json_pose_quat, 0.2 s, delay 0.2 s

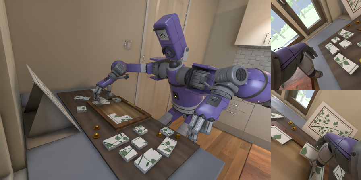R 587 -111 79, 16 4 -99, 95 25 16, 45, tips 16 16 124, 23 76 125, 6 76 125, -10 42 56. L 440 417 142, 0 0 -100, -99 -15 0, 56, tips 15 -11 124, 24 -82 126, 6 -83 125, -10 -40 66. Base. Camera 838 597 383, -54 -79 -30, -84 54 11
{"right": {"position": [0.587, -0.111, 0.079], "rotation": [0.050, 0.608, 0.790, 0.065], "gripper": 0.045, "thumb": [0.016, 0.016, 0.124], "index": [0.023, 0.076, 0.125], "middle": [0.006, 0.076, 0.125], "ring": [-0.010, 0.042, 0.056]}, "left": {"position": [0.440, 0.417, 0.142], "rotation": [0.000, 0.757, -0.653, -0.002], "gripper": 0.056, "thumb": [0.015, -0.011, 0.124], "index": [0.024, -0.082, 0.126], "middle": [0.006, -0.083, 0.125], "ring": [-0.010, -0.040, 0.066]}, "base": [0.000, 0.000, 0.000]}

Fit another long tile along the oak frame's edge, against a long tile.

{"right": {"position": [0.584, -0.090, 0.063], "rotation": [0.058, 0.644, 0.761, 0.057], "gripper": 0.030, "thumb": [0.016, 0.028, 0.123], "index": [0.023, 0.070, 0.124], "middle": [0.006, 0.070, 0.124]}, "left": {"ring": [-0.010, -0.040, 0.067]}}
